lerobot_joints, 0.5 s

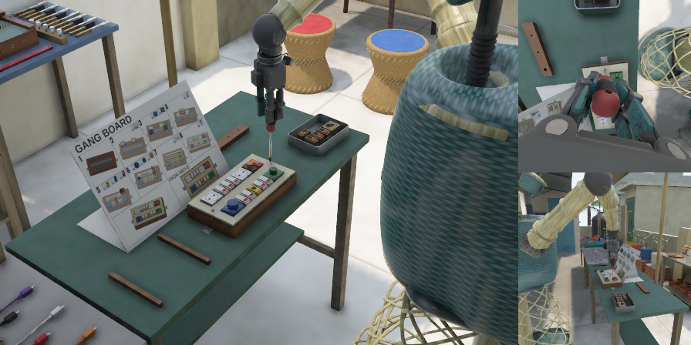R joints 139 40 39 126 -66 -60 4, 587 -184 1021, 0 0 -100, -85 53 0, 30. Torso joints 641. Base. Camera -111 1146 1905, 39 -71 -59, -88 -47 -2
{"j1.pos": 139.2, "j2.pos": 40.3, "j3.pos": 38.6, "j4.pos": 125.7, "j5.pos": -66.2, "j6.pos": -60.0, "j7.pos": 3.9, "grip.pos": 27, "t1.pos": 641.5, "forward.pos": 0.0, "left.pos": 0.0, "turn_left.pos": 0.0}

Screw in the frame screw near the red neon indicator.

{"j1.pos": 133.7, "j2.pos": 44.6, "j3.pos": 46.0, "j4.pos": 125.8, "j5.pos": -70.3, "j6.pos": -65.7, "j7.pos": -54.0, "grip.pos": 0, "t1.pos": 641.4, "forward.pos": 0.0, "left.pos": 0.0, "turn_left.pos": 0.0}
